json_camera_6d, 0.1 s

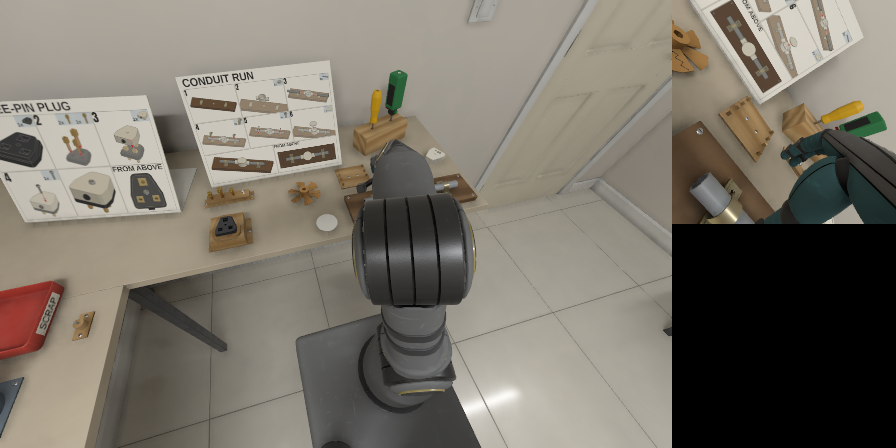R 122 -116 708, 20 48 86, -19 -84 51, 79, tips 13 -6 105, 20 84 106, 5 87 106. Base. Head -16 53. Camera 577, 0 -60 -80
{"arm": {"position": [0.122, -0.116, 0.708], "rotation": [-0.960, 0.271, 0.078, -0.194, -0.837, 0.512], "gripper": 0.079, "thumb": [0.013, -0.006, 0.105], "index": [0.020, 0.084, 0.106], "middle": [0.005, 0.087, 0.106]}, "base": [0.000, 0.000, 0.000], "head": [-0.272, 0.923]}

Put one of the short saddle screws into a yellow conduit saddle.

{"arm": {"position": [0.136, -0.135, 0.727], "rotation": [-0.976, 0.176, 0.127, -0.112, -0.910, 0.400], "gripper": 0.072, "thumb": [0.013, -0.001, 0.105], "index": [0.020, 0.080, 0.106], "middle": [0.005, 0.083, 0.106]}, "base": [0.000, 0.000, 0.000], "head": [-0.274, 0.923]}
